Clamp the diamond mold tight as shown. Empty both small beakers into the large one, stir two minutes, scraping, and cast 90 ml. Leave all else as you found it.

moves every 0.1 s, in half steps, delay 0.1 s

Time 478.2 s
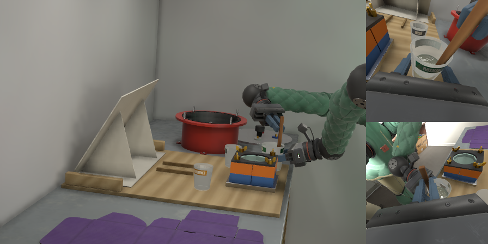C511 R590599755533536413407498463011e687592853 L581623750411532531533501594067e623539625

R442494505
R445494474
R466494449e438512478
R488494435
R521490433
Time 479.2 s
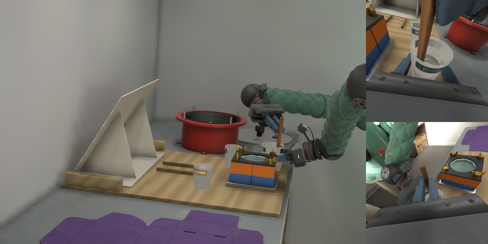C511 R590597744534537414407499463011e679594851 L581623750411532531533500594067e623539625

R501494568
R475494565
R454496544
R439494522
R443494484
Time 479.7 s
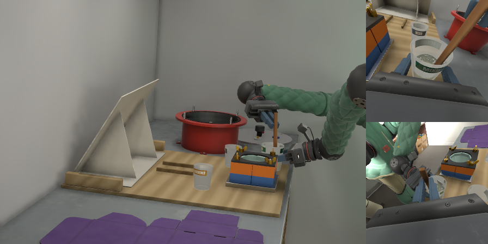C511 R585597758534537414407499463011e684593852 L581623750411532531533501594067e623539625

R456494454
R484494434e450508482
R509492428
R540490436
R559494451
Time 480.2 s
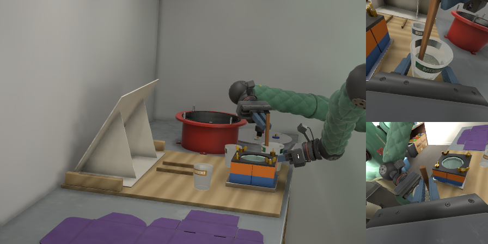C511 R579596746535538414407500462011e672596848 L581623749411532531533501594067e623539625

R566494487
R561494523
R540494556
R515494573
R484494568
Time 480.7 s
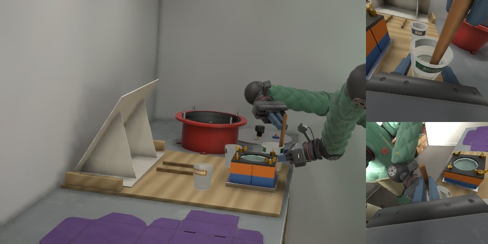C511 R592595749534537413407499463011e684593852 L581623750411532531533500594067e623539625

R458496554
R441496526
R435494498
R449492464
R470492439
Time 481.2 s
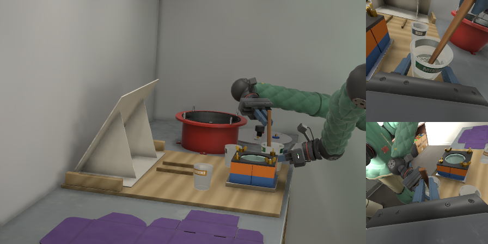C511 R580595757535537414407499463011e678594850 L581623749411532531533500594067e623539624

R502494426
R530494429
R557494444
R570492468
R565492511
